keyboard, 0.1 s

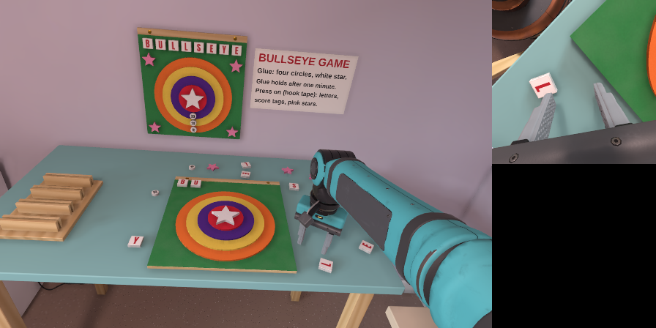R 213 550 544, -1 100 0, -89 -1 47, 52. Camera 600, 4 52 86, 100 -8 0

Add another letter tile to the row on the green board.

> d6 f5 s4 q1
